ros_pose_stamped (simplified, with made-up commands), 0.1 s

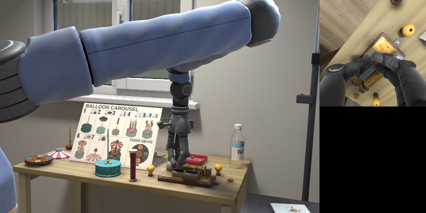R 756 -319 70, 0 1 -100, 71 71 1, 4, tips 0 -15 175, 15 7 175, -15 17 179. Camera -418 -803 446, 89 43 -14, 43 -90 2
pose: {position: {x: 0.7556, y: -0.3193, z: 0.0705}, orientation: {x: 0.383, y: 0.924, z: 0.005, w: 0.000}}
gripper: {position: 0.0044}
thumb: {thumb_x: 0.0000, thumb_y: -0.0151, thumb_z: 0.1755}
index: {index_x: 0.0152, index_y: 0.0069, index_z: 0.1747}
middle: {middle_x: -0.0152, middle_y: 0.0166, middle_z: 0.1786}

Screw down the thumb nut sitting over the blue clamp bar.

pose: {position: {x: 0.7571, y: -0.3195, z: 0.0678}, orientation: {x: 0.552, y: 0.834, z: 0.005, w: 0.000}}
gripper: {position: 0.0009}
thumb: {thumb_x: 0.0000, thumb_y: -0.0119, thumb_z: 0.1744}
index: {index_x: 0.0152, index_y: 0.0135, index_z: 0.1776}
middle: {middle_x: -0.0152, middle_y: 0.0094, middle_z: 0.1756}
